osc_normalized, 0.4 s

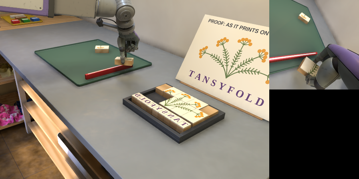R 663 -80 81, -8 -7 -99, 73 68 -11, 16, tips 15 21 122, 15 70 123, 7 33 70, -8 29 65, -17 31 57. Base. Camera 99 -868 443, 55 70 -46, 79 -61 2

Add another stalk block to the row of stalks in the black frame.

[-0.096, -0.641, -0.004, -0.095, 0.066, 0.531, 0.99, 0.000, 0.000, 0.000, 0.000, 0.000, 0.000, 0.000, 0.000, 0.000, 0.000, 0.000, 0.000, 0.000, 0.000, 0.000, 0.000, 0.000, 0.000]
